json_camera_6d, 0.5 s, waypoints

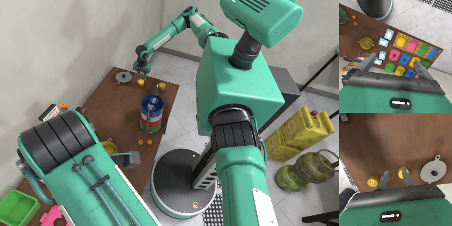R -201 -255 1254, -14 62 77, -97 -26 3, 36. L -174 170 393, -14 62 77, -6 77 -63, 110. Base. Camera 1747, 13 -61 -78
{"right": {"position": [-0.201, -0.255, 1.254], "rotation": [-0.214, 0.744, -0.633, -0.966, -0.256, 0.027], "gripper": 0.036}, "left": {"position": [-0.174, 0.170, 0.393], "rotation": [0.988, 0.135, 0.073, -0.059, 0.772, -0.633], "gripper": 0.110}, "base": [0.000, 0.000, 0.000]}

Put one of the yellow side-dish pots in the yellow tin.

{"right": {"position": [-0.220, -0.281, 1.345], "rotation": [-0.101, 0.770, -0.630, -0.984, -0.170, -0.050], "gripper": 0.036}, "left": {"position": [-0.174, 0.170, 0.393], "rotation": [0.988, 0.135, 0.073, -0.059, 0.771, -0.634], "gripper": 0.110}, "base": [0.000, 0.000, 0.000]}
